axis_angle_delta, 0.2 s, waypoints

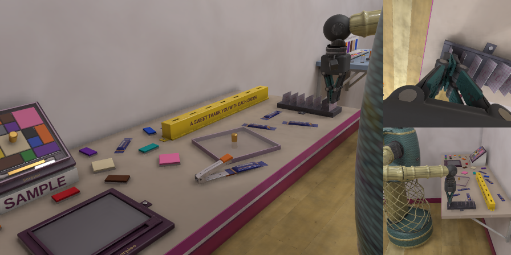R 665 -366 61, -4 -2 -100, 92 40 -4, 0. Base. Camera -159 508 388, 87 -35 -35, -40 -92 -5

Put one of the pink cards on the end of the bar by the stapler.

position: 0.0 0.0 0.0; rotation: -0.05 -1.00 -0.01 0.3
